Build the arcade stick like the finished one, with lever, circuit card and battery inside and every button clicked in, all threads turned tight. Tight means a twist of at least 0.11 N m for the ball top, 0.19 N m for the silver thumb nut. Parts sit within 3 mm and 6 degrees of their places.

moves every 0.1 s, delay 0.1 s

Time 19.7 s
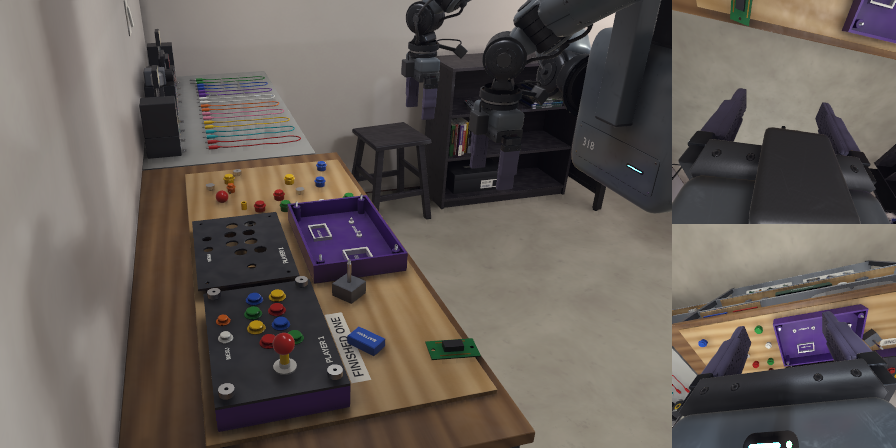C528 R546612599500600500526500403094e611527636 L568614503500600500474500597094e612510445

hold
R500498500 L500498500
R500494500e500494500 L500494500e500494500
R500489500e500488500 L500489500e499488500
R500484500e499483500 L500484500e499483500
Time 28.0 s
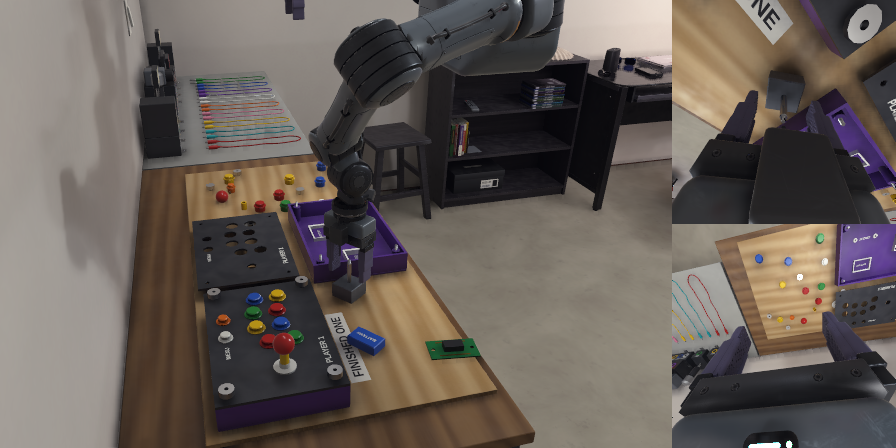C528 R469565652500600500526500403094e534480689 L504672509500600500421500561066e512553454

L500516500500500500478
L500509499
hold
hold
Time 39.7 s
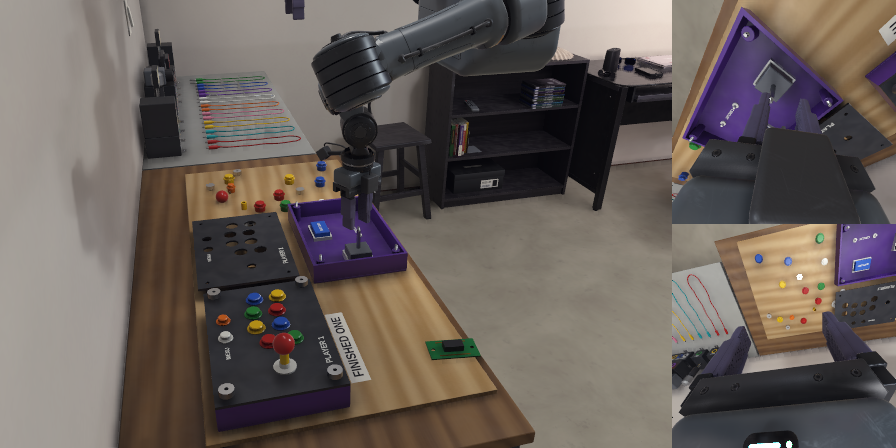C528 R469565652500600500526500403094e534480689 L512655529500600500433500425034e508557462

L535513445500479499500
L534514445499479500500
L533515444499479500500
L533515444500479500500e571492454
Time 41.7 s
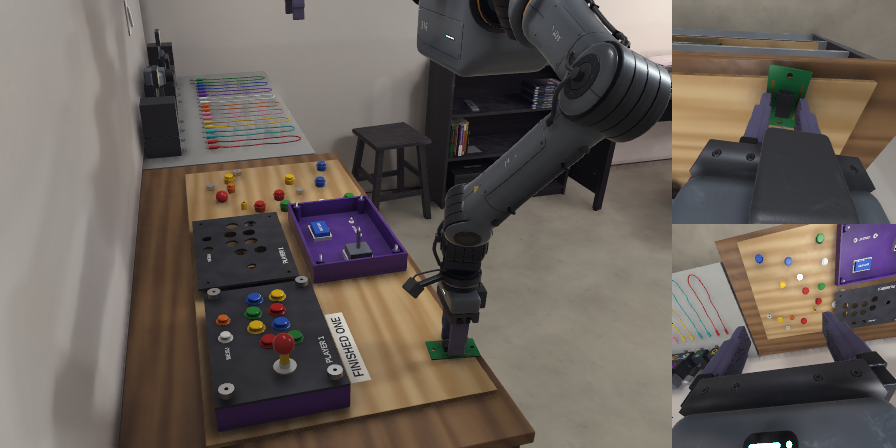C528 R469565652500600500526500403094e534480689 L551681465500600500511500401032e579553424

hold
hold
hold
L499498501500499500494
L496487510500495500500
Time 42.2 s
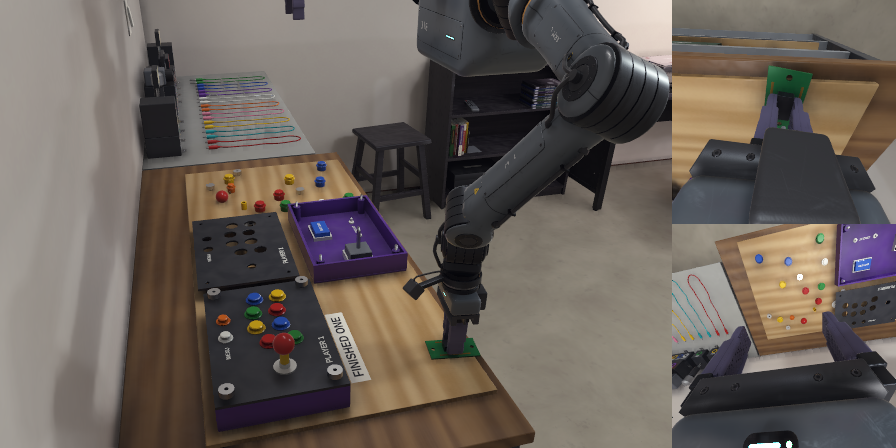C528 R469565652500600500526500403094e534480689 L551681466500600500512500401019e579553424

L491477523500489500500
L485477540500483499500
L480480554500478499500
L477482558500476500500
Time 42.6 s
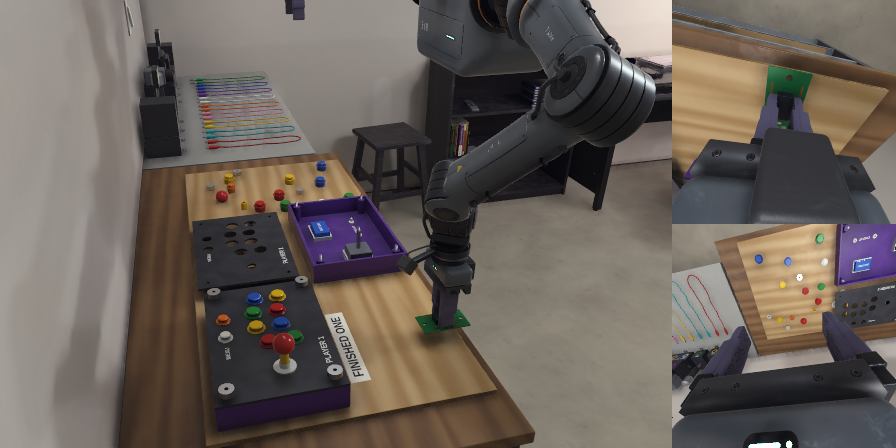C528 R469565652500600500526500403094e534480689 L544671482500600500536500407019e570556425

L479484557500476500500e441531520
L480485556500476500500
L479485556500476500500
L478484556500476499500e426519547
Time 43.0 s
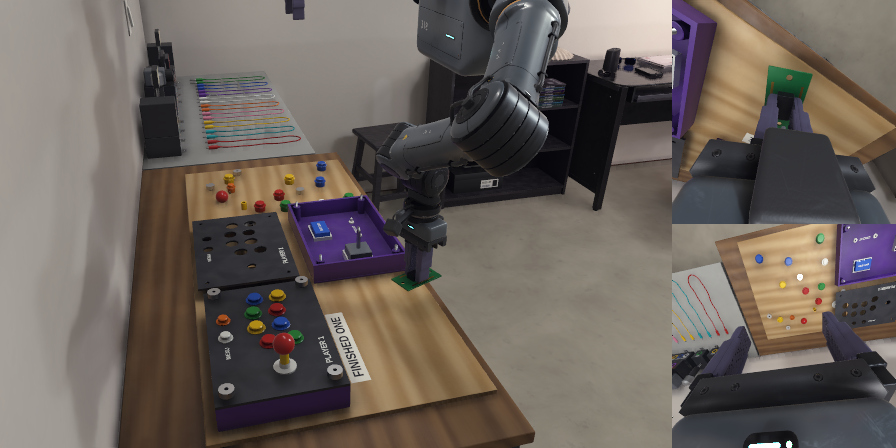C528 R469565652500600500526500403094e534480689 L535664507499600500566501425019e542570437

L478483558500475499500e417501558
L478483559500474500500e416482568
L478483559500474500500e426470574
L478485559500474499500e442466576
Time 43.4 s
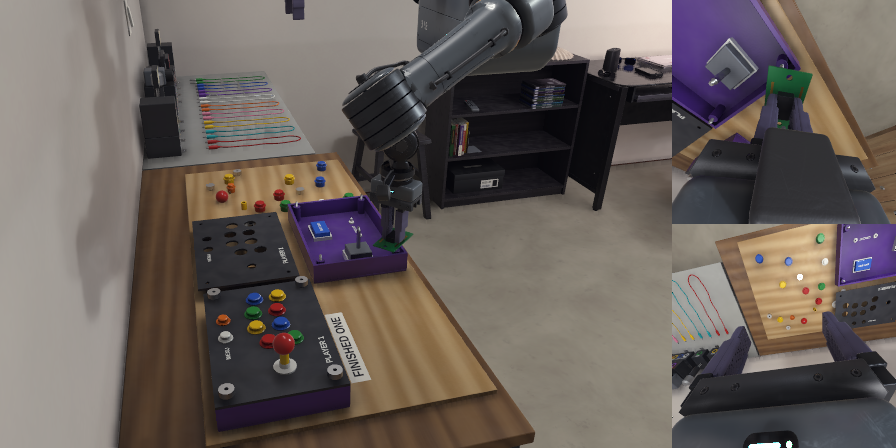C528 R469565652500600500526500403094e534480689 L525657533499600500589501455019e507564466

L478489561500474499500e457469574
L479500560501474500500e476489565
L479514558501474500500e490510554
L481527555501474500500e499524548
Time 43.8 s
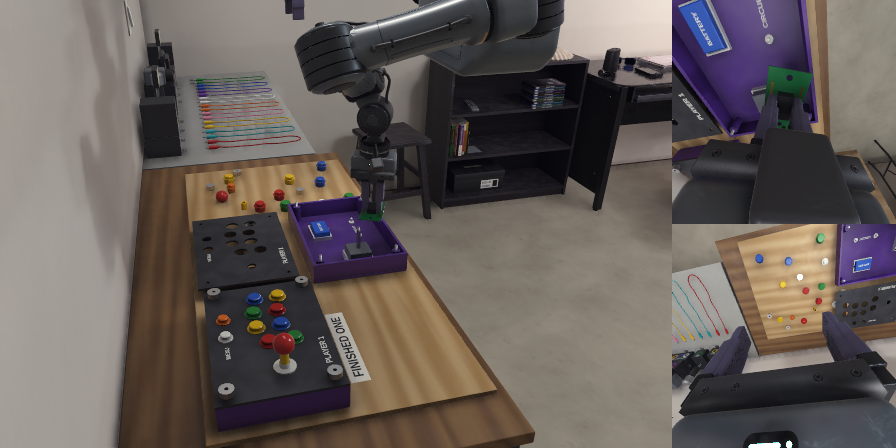C528 R469565652500600500526500403094e534480689 L515657559500600500600500493019e495559495

L482535551501476500500
L486535539500481500500e511533533
L490531524500487501500e512528521
L495520511501492501500
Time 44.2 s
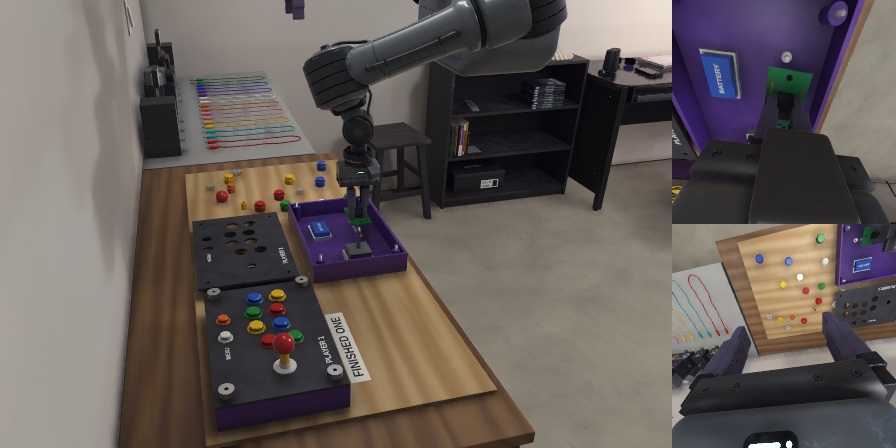C528 R469565652500600500526500403094e534480689 L509671576501600499597500523019e499572511

L499508503
hold
hold
hold
hold
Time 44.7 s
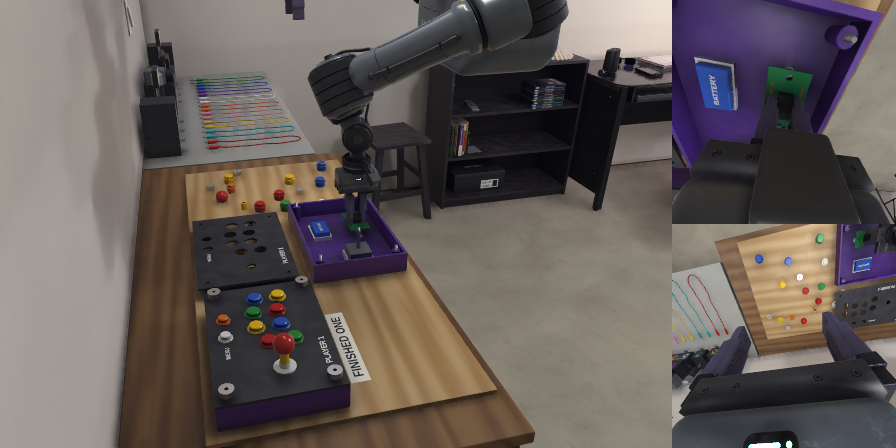C528 R469565652500600500526500403094e534480689 L508674577500600500597500525019e499573511

hold
L500503500
L500506499
L500506500
L500505500
hold
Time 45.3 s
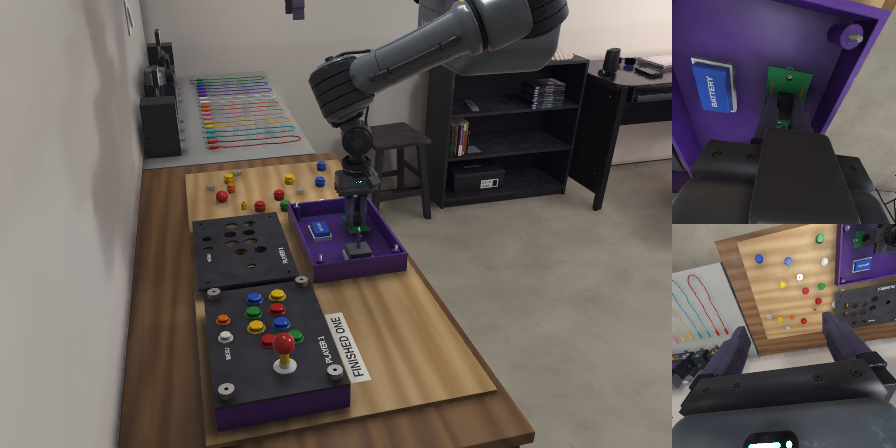C528 R469565652500600500526500403094e534480689 L508676577500600500597500525019e500575511

hold
hold
hold
R499501501499499500500
R498503503498499501500
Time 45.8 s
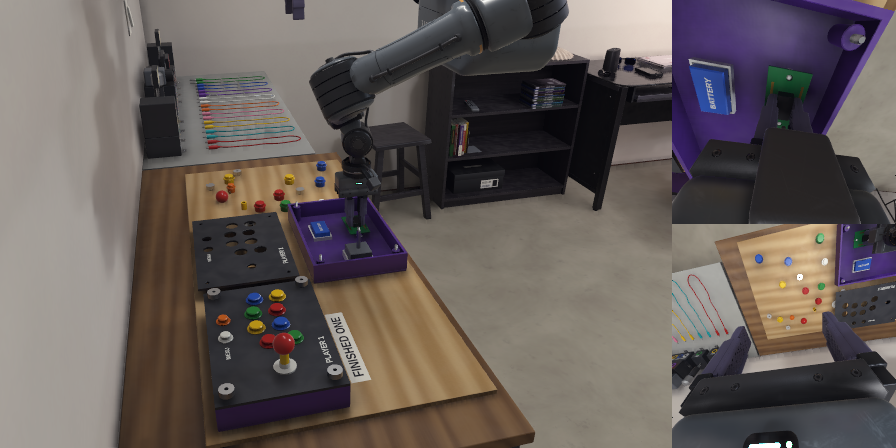C528 R469565652500600500526500403094e534480689 L508676577500600500597500525019e500575511

R497506505497498501500
R496509506495496501500
R495512507493495502500e503521516
R494515507493494503500e503527520
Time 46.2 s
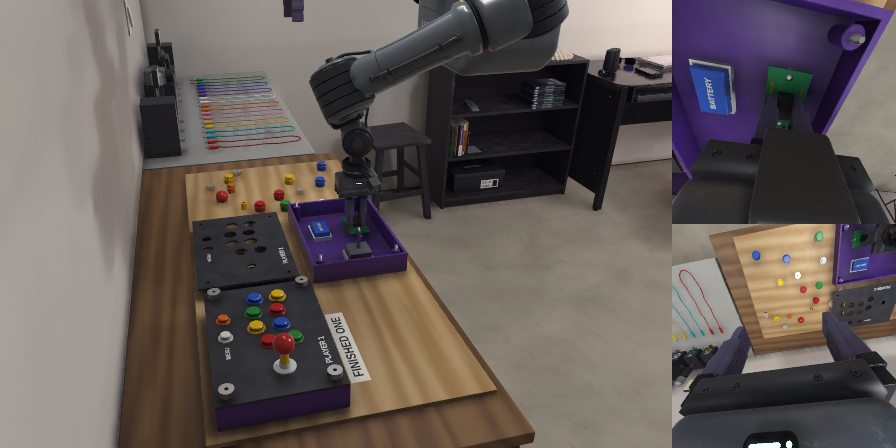C528 R468568654498600493530494405094e535486694 L508676577500600500597500525019e500575511

R493519506492492503500e501530520
R493523505491491503500e500533519
R492528502491489504500e498536519
R491532498491487504500e494540518
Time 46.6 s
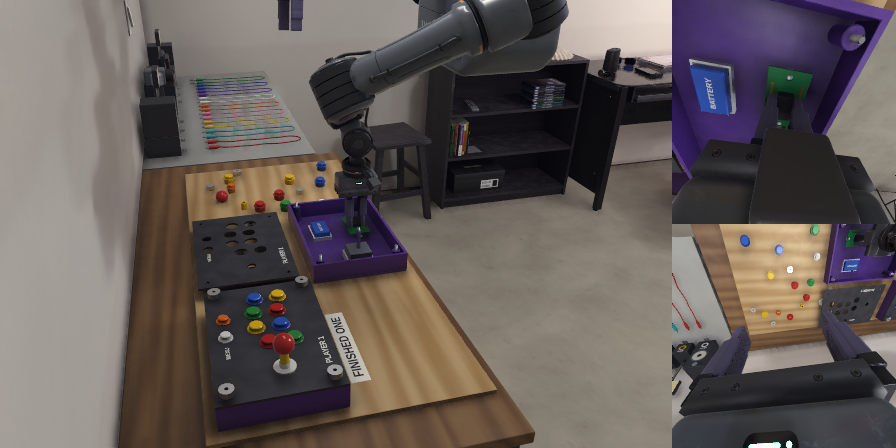C528 R465578657496598480542483411094e535501703 L508676577500600500597500525019e500575511

R491536492491485504500e489543515
R491539486492483505500e485546512
R490541480492481506500e481547508
R490543474493478506500e476546504
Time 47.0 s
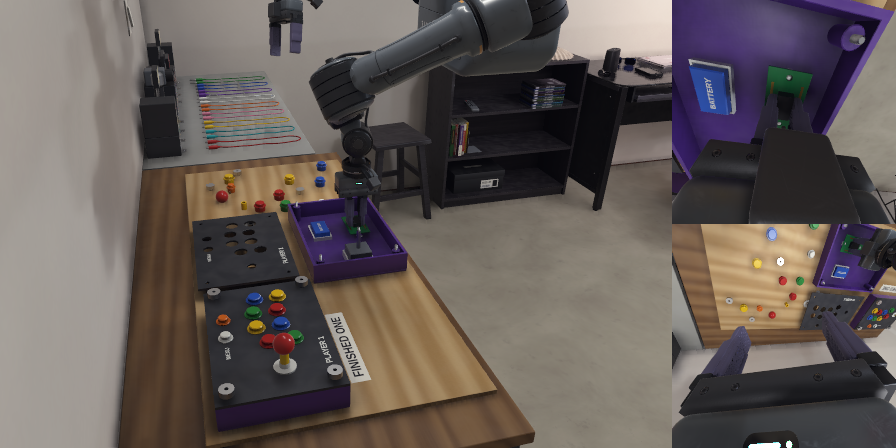C528 R461594652496594466564476427094e529521709 L508676577500600500597500525019e500575511

R492543468494476506500e471543498
R493541463496474507500
R494540459497472508500
R495538457499471508500e461531484 Le500499500
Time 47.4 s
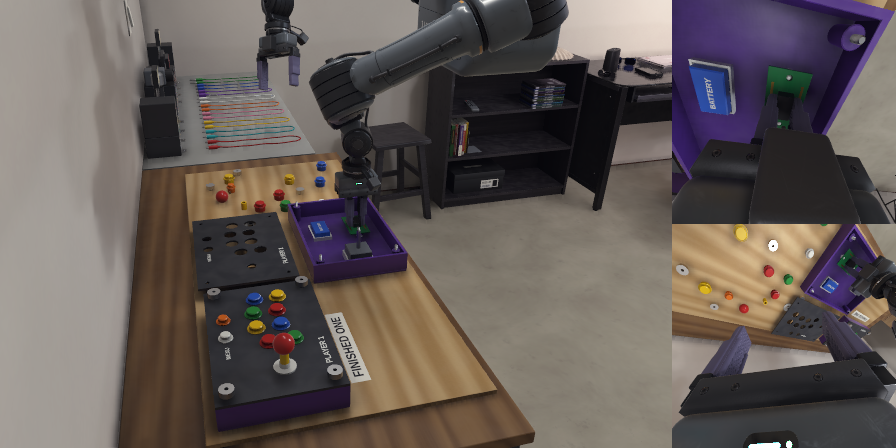C528 R457613637502590457589479459094e514539706 L508676577500600500597500525019e500575511

R496535458500469509500e459522480
R495532458502466510500e457519475
R498530462504467510500e459514473
R499526470505468510500e462506472 L500500500
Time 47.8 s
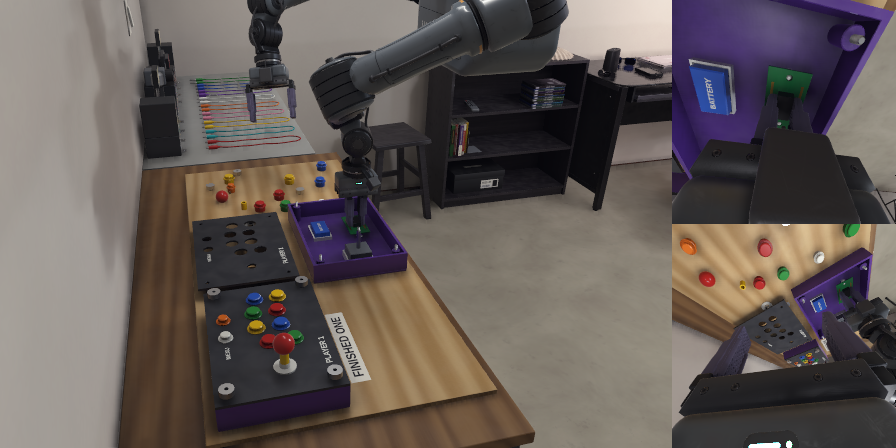C528 R455628619510592461599491505094e496548696 L508676577500600500597500525019e500575511

R496522476506469510500e464500471
R494519481507470510500e467495471
R493516486508472509500e470494470
R492512491509474509500e474490472
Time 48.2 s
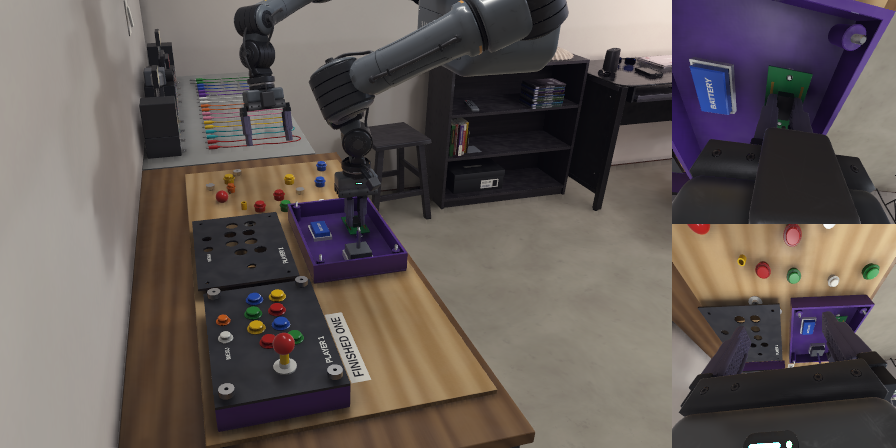C528 R453638609511596476586503551094e481547682 L508676577500600500597500525019e500575511

R491510495509477508500e478489474
R490507498508479507500e482489477
R489504500507482507500e486488481
R490503502507486506500e490490485
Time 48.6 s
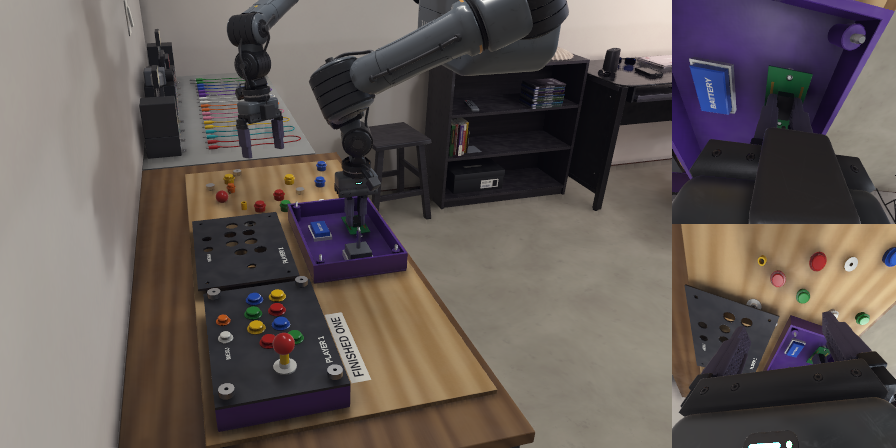C528 R449642607505599491563503578094e473542672 L508676577500600500597500525019e500575511

R491501503506489504500e491493486
R493501502504492503500e493494489
R496500501502495502500
hold
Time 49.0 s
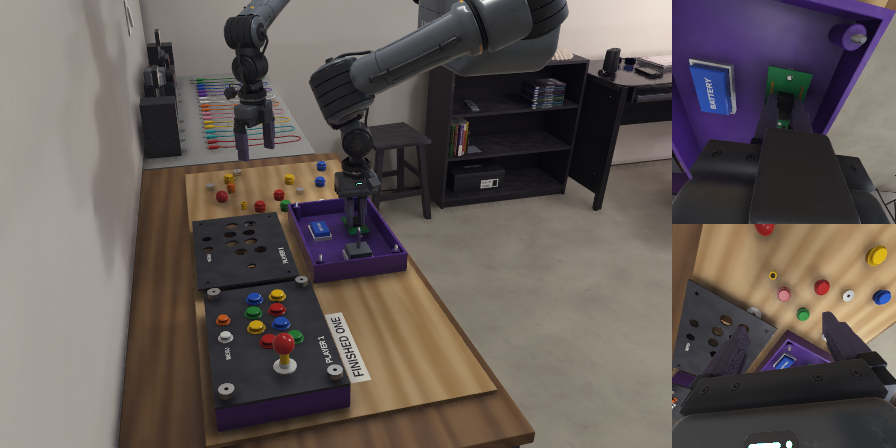C528 R446642608500600500550500587094e470539668 L508676577500600500597500525019e500575511

R500500500
hold
hold
R500515500500491500460 L500503500499499500500
R500532500500480500460 L500506500499499500510
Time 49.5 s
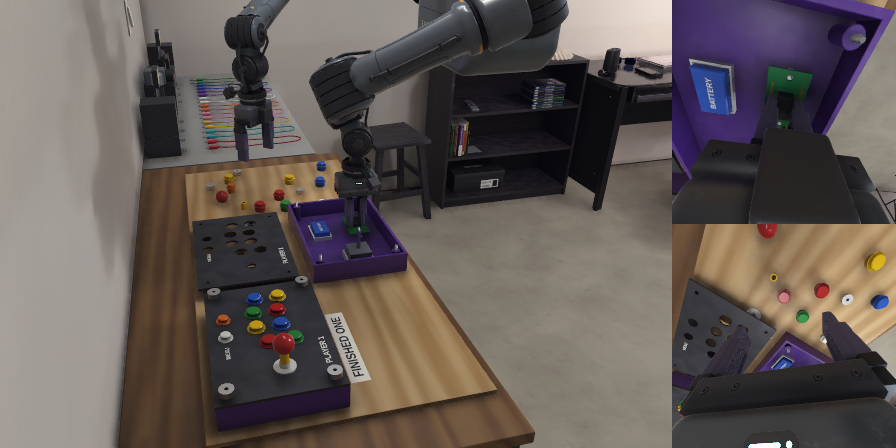C528 R445645608500600500544500590094e470540667 L508677577500600500597500526019e500575512

R501546500501471500460 L501505500500500500508
R500551500500467500500
R501544500500472500460
R500531501500480501460e496512487 L499500500
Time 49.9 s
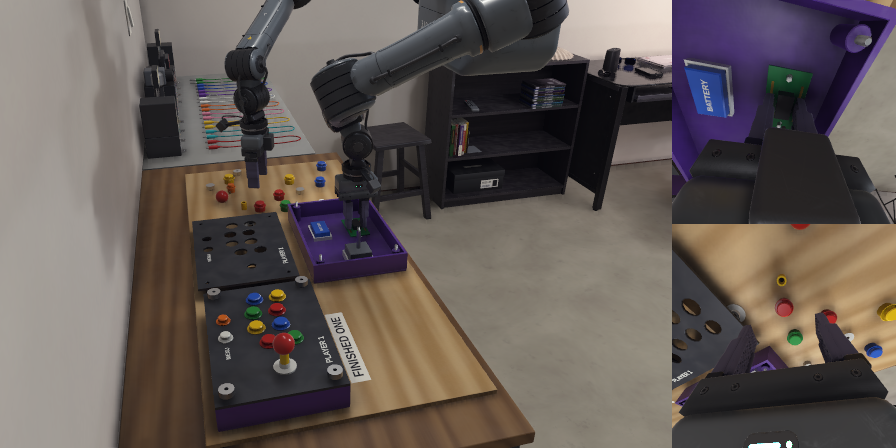C528 R446665608501600501501499600063e468549661 L509678577500600500597500526027e501576512

R499515499500489501500
R500504500
L500500500
L501498499
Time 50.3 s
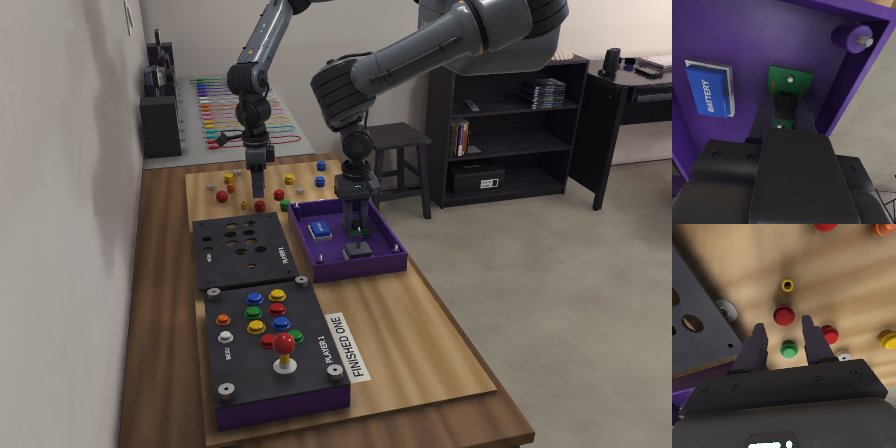C528 R446669608500600501491499600037e467550659 L508678577500600500597500526027e501576512

L501486496
L501473491
L504467475
L507468459e489470462
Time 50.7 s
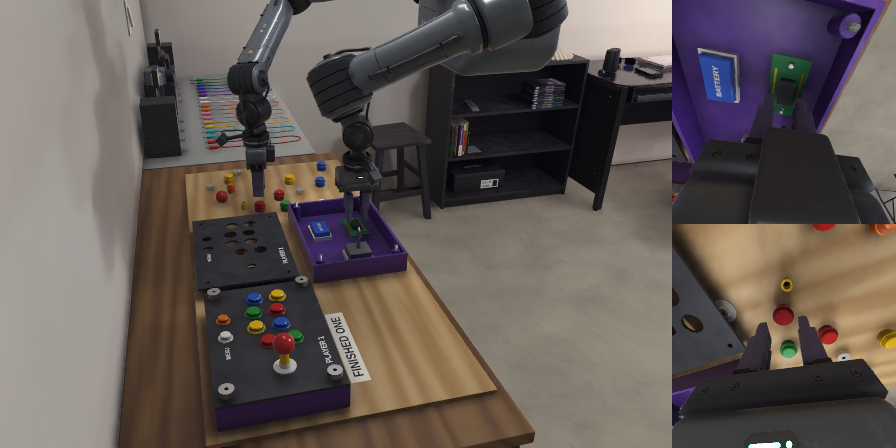C528 R445669608500600501492499600037e467550659 L510666569500600500597500526027e498571505

L508470449e490462458
L509472447499500499513e497467452
L510478444
L510487442
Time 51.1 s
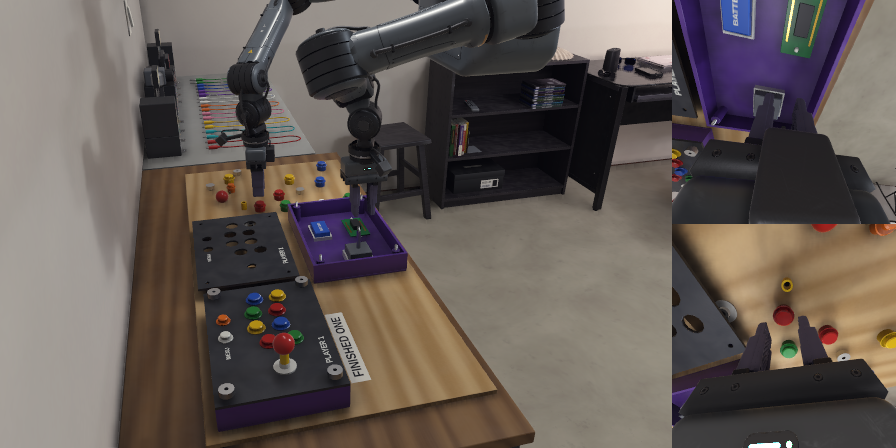C528 R445669608500600501492499600037e467550659 L513656548500600500597500526028e497557484

L510493441
L511497441e527486439
L510498440e535486439
L510498440e543486440
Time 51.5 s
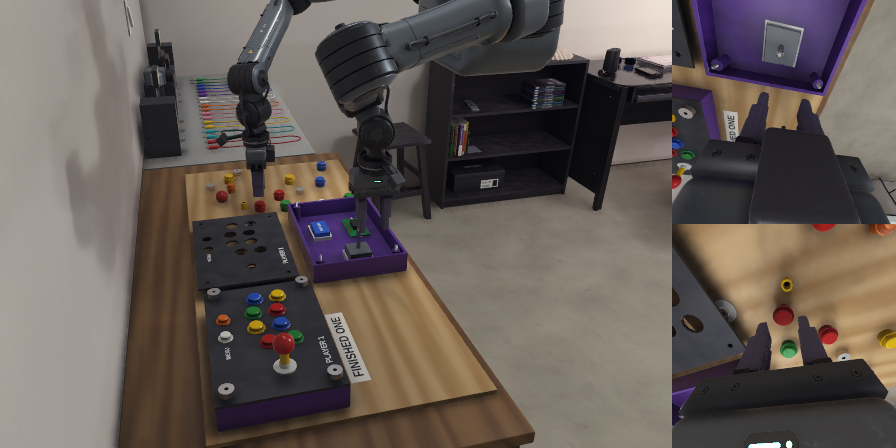C528 R445669608500600501492499600037e467550659 L518654522500600500597500526040e510551457

L510498440e550484444
L511498440500500500500e560486448
L510498442e574497449
L509499444e579504459
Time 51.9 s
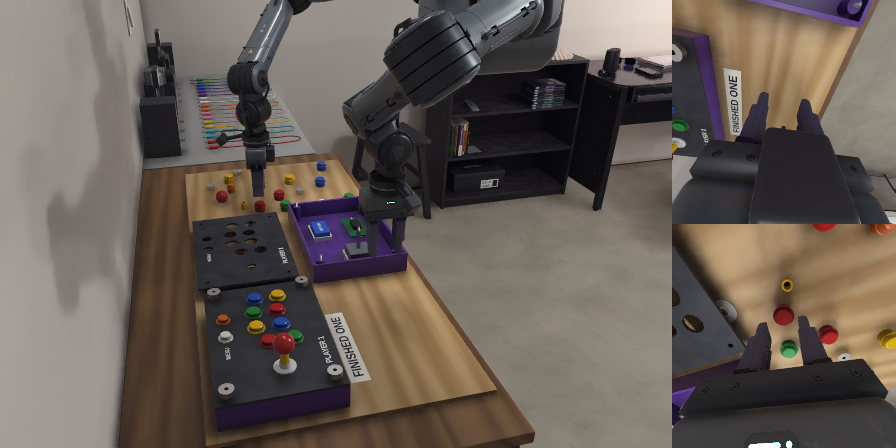C528 R445669608500600500492499600037e467550659 L522652496500600500597500526040e537547433

R500500500 L508499453e563499474
L506499466e542495486
L503500483e519496495
L501500495
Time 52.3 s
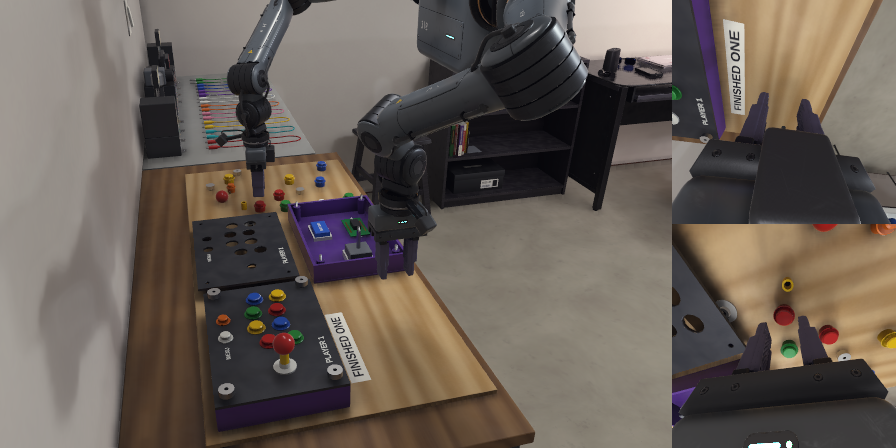C528 R446669608500600501492499600037e467550659 L525652481500600500597500526040e557546425

hold
hold
R500510500
R499519500
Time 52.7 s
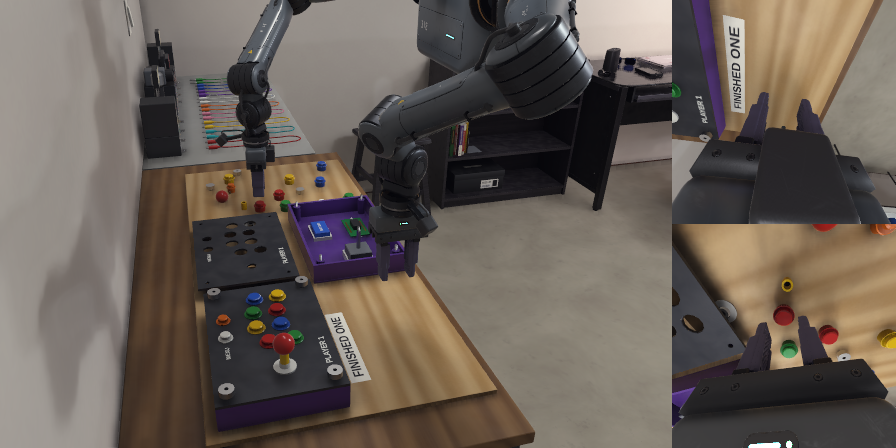C528 R445671608500600501492499600037e467551658 L525652481500600500597500526040e557545425

R500521500499500499500
R500516500499500500480
R500509500500500500500
hold
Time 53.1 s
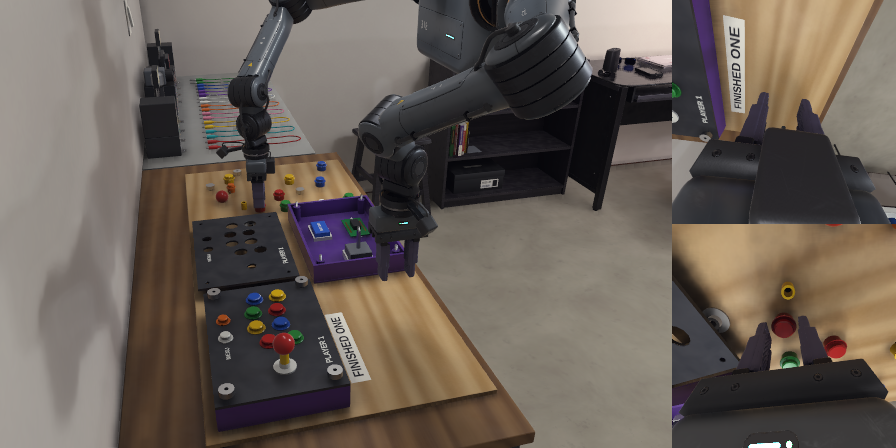C528 R445678608500600500492500600036e467556656 L525652480500600500597500526040e557545425

hold
hold
hold
R500497499
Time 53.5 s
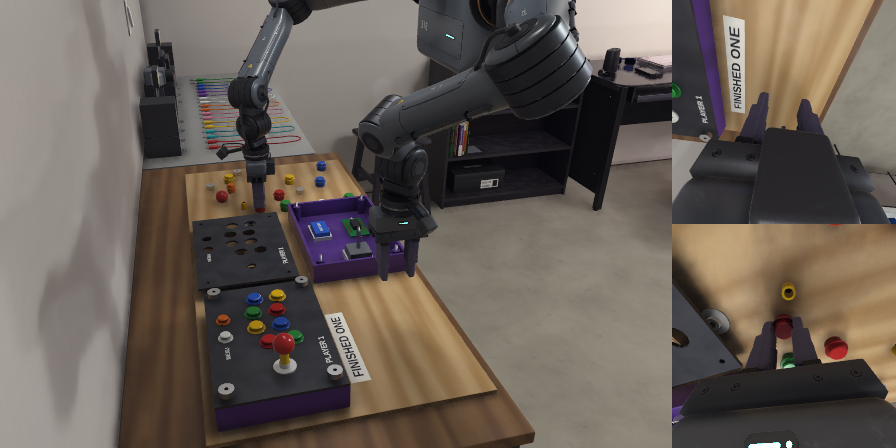C528 R445678608500600500492500600023e467556656 L525652481500600500597500526040e557545425

R500485491500500500493
R499474479500499500500
R498473461500498500504
R498479446e487494460
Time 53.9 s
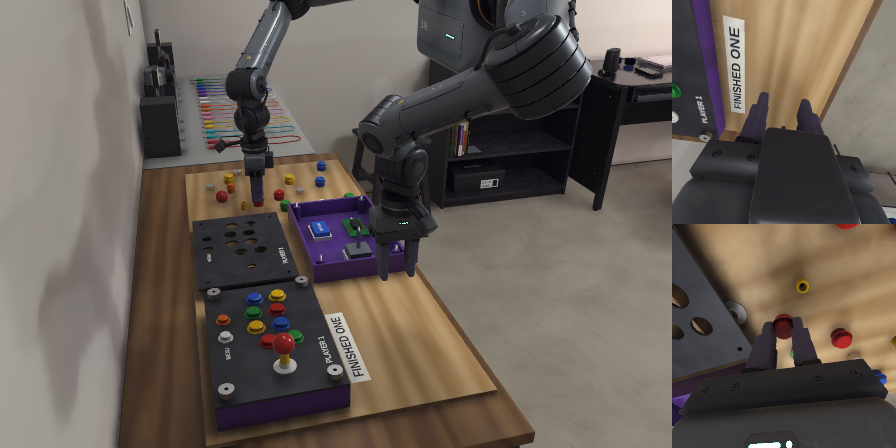C528 R445669598500600500490500600023e465552652 L525652481500600500597500526040e557545425

R498488437500498500500e487498447 L500500499
R498495436500498500500
R498499435500498500500
R498500436500498500500
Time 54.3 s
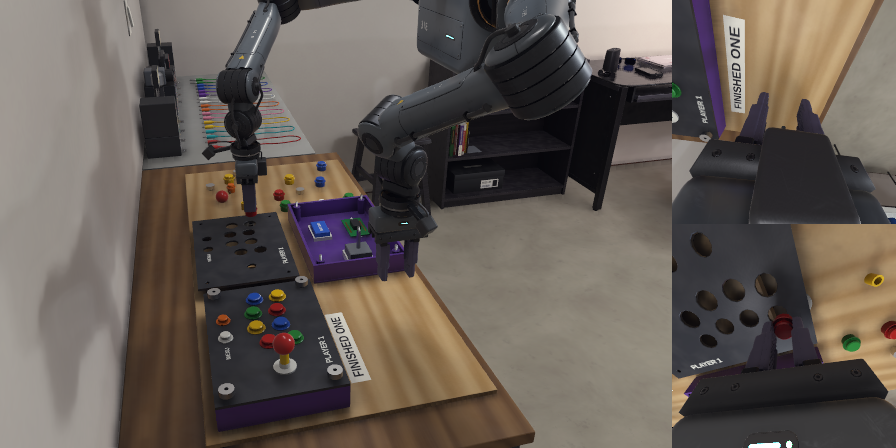C528 R444665570500600500488500599023e461553628 L525652481500600500597500526040e557546425

R499500435500498500500
R498501439500498501500
R499506452
R499511469500499500500
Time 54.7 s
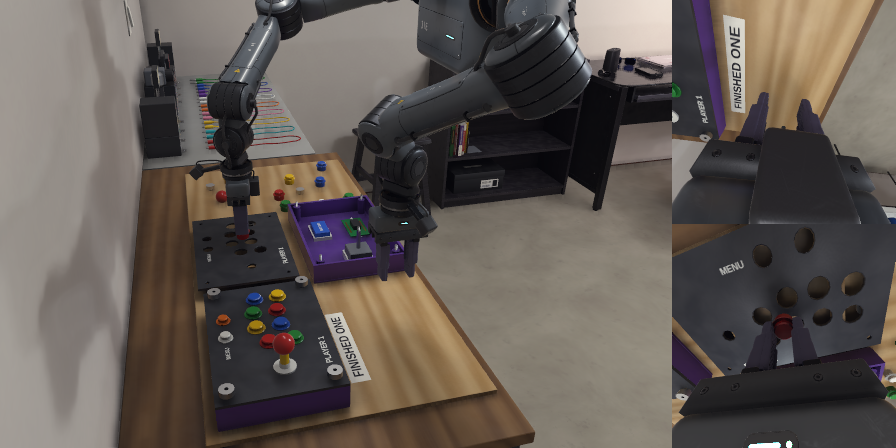C528 R443667544500600500485500599023e466558602 L525652480500600500597500526040e557546425

R499508486
hold
R499500501
hold
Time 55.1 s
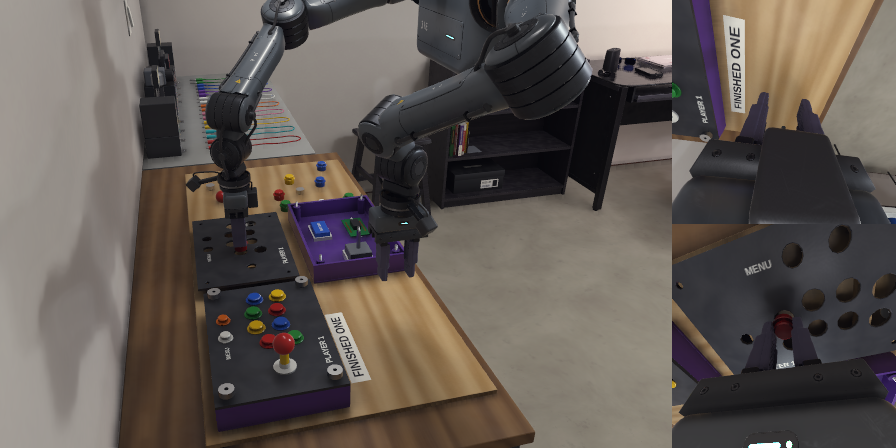C528 R443669540500600500484500599023e468560598 L525652481500600500597500526040e557546425

hold
R500502500
R499506501
R500510501
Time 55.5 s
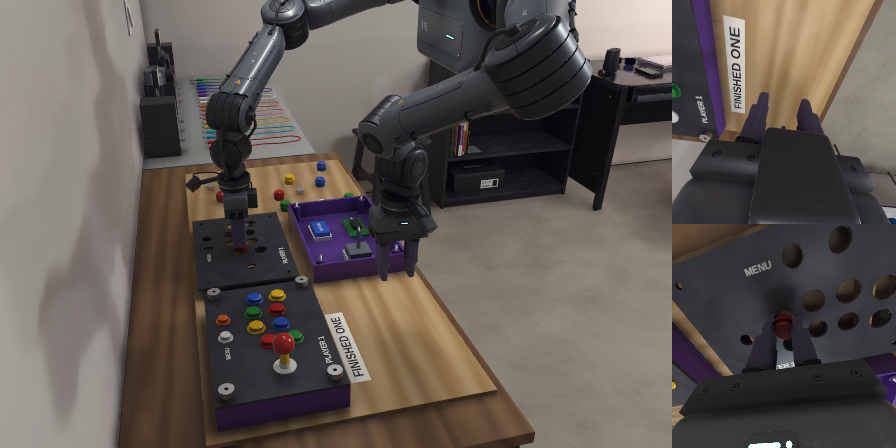C528 R443670540500600500484500599023e469561597 L525652480500600500597500526040e557546425

R500513500
R500515500
R500515500
R500512500
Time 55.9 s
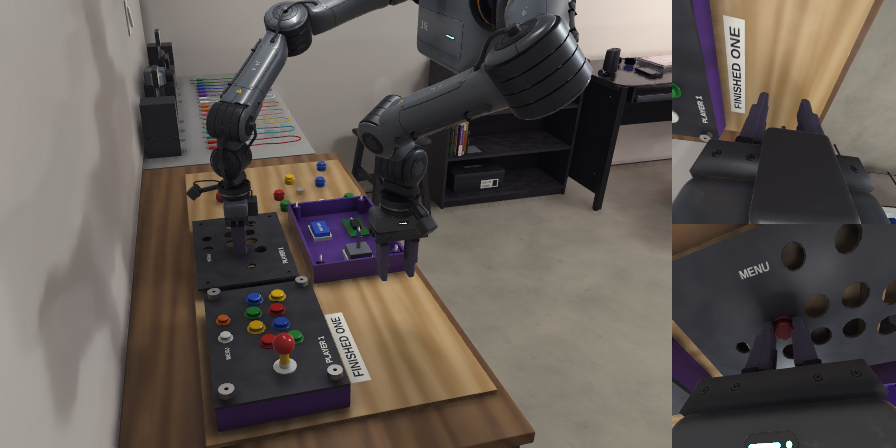C528 R443674540501600500484500599024e470563595 L525652481500600500597500526040e557545425

R500512500499500501500
hold
hold
R500506500
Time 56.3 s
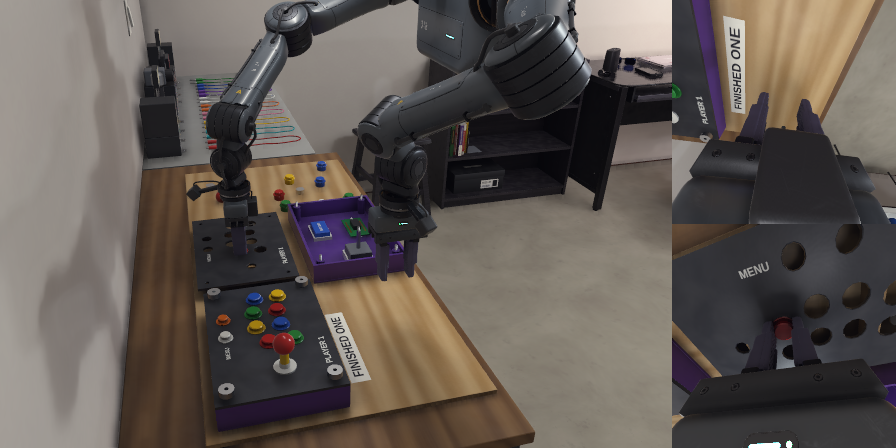C528 R443674540501600500484500599023e470564595 L525652481500600500597500526040e557546425

R500498500
R500485500
R500470500
R504461501e488472514
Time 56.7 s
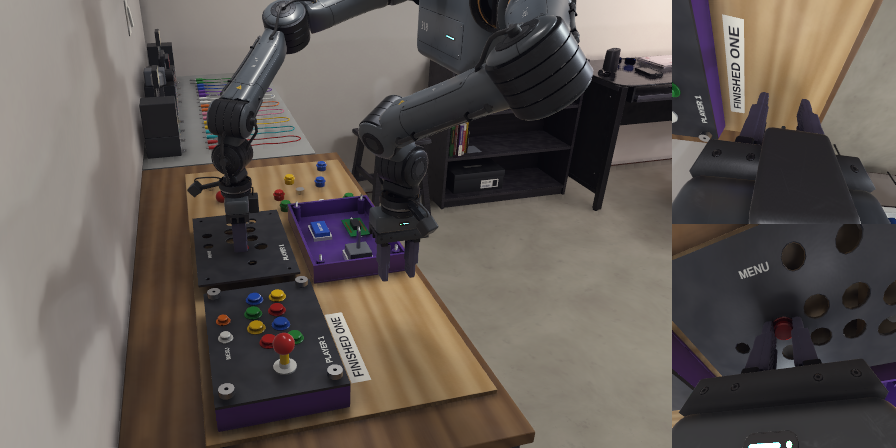C528 R443666541500600499484501599023e467560599 L525652480500600500597500526040e557546425

R513461504
R526472507
R537483510
R544489512
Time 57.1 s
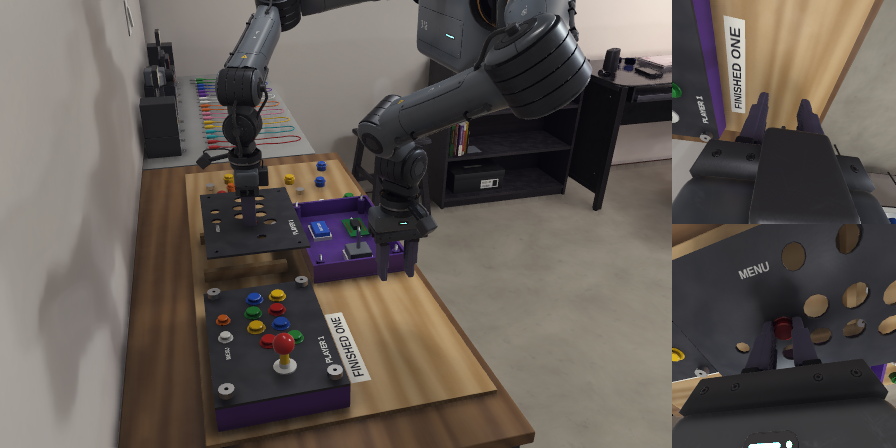C528 R454656543500600499484501599023e463551608 L525652480500600500597500526040e557545425

R544491511
R543493512
R543493511e499499505
R542493511e499499504
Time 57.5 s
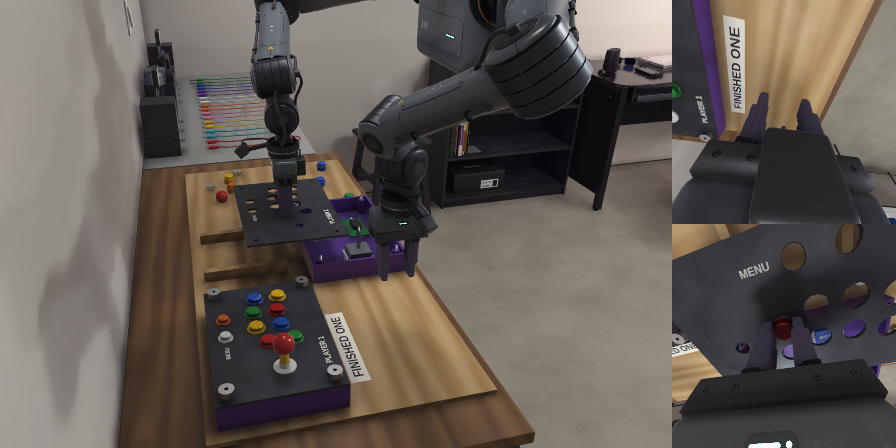C528 R474652549500600499485501599023e462551614 L525652481500600500597500526040e557545425

R541494510e500501501
R541496511e501503498
R539497511
R537501510
